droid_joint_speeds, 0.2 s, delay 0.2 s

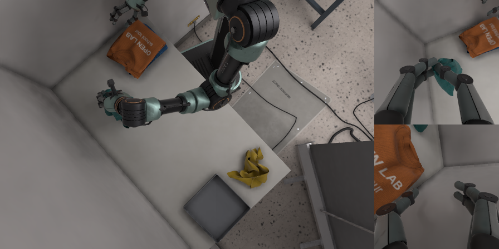R joints -38 -3 113 40 -19 -41, 409 -168 194, 85 19 -49, 50 1 87, 70, tips 0 -45 145, 12 43 146, -12 43 146. L joints 15 14 112 49 -95 16, 556 177 385, 36 -58 -73, -92 -9 -38, 0, tips 0 4 145, 12 -7 148, -12 -8 145. Torso joints 941. Base. Camera 378 482 1322, -5 -9 -99, -91 41 0

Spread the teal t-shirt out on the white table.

[0.00, 0.00, 0.00, 0.00, 0.00, 0.00, 0.44, 0.000, 0.000, 0.000, 0.000, 0.000, 0.000, 0.000, 0.000, 0.000, 0.18, 0.21, 0.25, 0.21, -0.07, 0.13, 1.00, 0.000, 0.000, 0.000, 0.000, 0.000, 0.000, 0.000, 0.000, 0.000, 0.000, 0.000, 0.000, 0.00]
